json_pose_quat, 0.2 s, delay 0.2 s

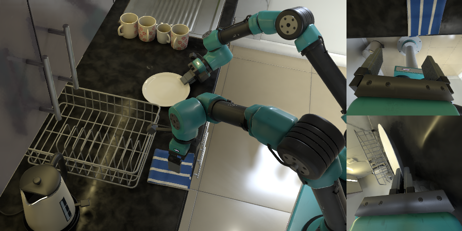R 745 -278 24, 51 72 -47, -27 -38 -88, 5. L 536 212 223, 0 0 -100, 0 -100 0, 94. Camera 253 957 1325, 26 -60 -75, -89 -45 5
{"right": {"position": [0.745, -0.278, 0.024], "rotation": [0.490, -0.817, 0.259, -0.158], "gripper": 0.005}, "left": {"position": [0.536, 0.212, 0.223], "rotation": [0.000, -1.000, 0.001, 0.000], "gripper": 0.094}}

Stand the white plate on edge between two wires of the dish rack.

{"right": {"position": [0.745, -0.279, 0.043], "rotation": [0.492, -0.816, 0.259, -0.159], "gripper": 0.000}, "left": {"position": [0.536, 0.213, 0.223]}}
